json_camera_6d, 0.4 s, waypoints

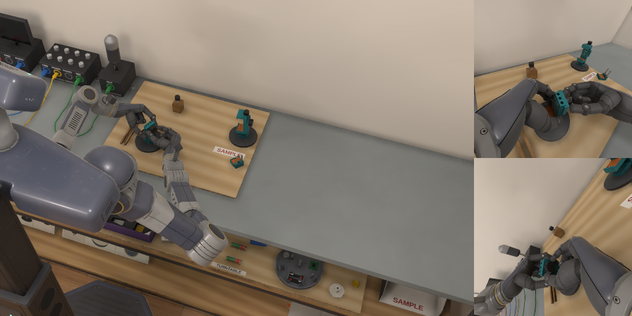R -273 -90 1789, -78 -50 38, 60 -41 69, 16, tips 15 25 124, 15 69 125, 6 43 74, -10 40 66, -21 39 59. L -298 -90 1823, 51 81 30, -63 59 -51, 28, tips 15 -25 124, 24 -66 125, 7 -68 125, -10 -43 56, -22 -42 51. Base. Camera 2255, 3 -63 -78
{"right": {"position": [-0.273, -0.090, 1.789], "rotation": [0.189, -0.764, -0.616, 0.602, -0.406, 0.688], "gripper": 0.016, "thumb": [0.015, 0.025, 0.124], "index": [0.015, 0.069, 0.125], "middle": [0.006, 0.043, 0.074], "ring": [-0.010, 0.040, 0.066], "little": [-0.021, 0.039, 0.059]}, "left": {"position": [-0.298, -0.090, 1.823], "rotation": [0.587, -0.066, -0.807, -0.631, 0.587, -0.507], "gripper": 0.028, "thumb": [0.015, -0.025, 0.124], "index": [0.024, -0.066, 0.125], "middle": [0.007, -0.068, 0.125], "ring": [-0.010, -0.043, 0.056], "little": [-0.022, -0.042, 0.051]}, "base": [0.000, 0.000, 0.000]}

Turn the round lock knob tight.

{"right": {"position": [-0.273, -0.090, 1.789], "rotation": [0.190, -0.760, -0.621, 0.605, -0.408, 0.684], "gripper": 0.011, "thumb": [0.016, 0.030, 0.124], "index": [0.015, 0.065, 0.125], "middle": [0.006, 0.044, 0.075], "ring": [-0.010, 0.040, 0.066], "little": [-0.021, 0.039, 0.059]}, "left": {"position": [-0.298, -0.088, 1.825], "rotation": [0.589, -0.065, -0.806, -0.632, 0.585, -0.509], "gripper": 0.013, "thumb": [0.014, -0.045, 0.118], "index": [0.022, -0.056, 0.122], "middle": [0.006, -0.058, 0.121], "ring": [-0.010, -0.043, 0.056], "little": [-0.022, -0.042, 0.051]}, "base": [0.000, 0.000, 0.000]}
